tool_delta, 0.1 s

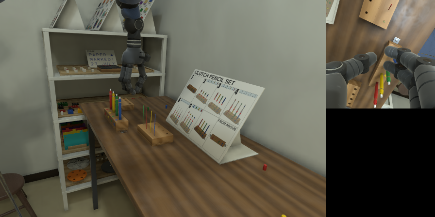R -115 226 913, 1 100 1, -66 2 -75, 12, tips 0 -18 176, 15 16 178, -15 16 178. Base. Camera 412, 2 32 95, 100 -5 0

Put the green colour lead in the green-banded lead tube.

R536504509499501500501t500500500i500501500m500501500 B500500500
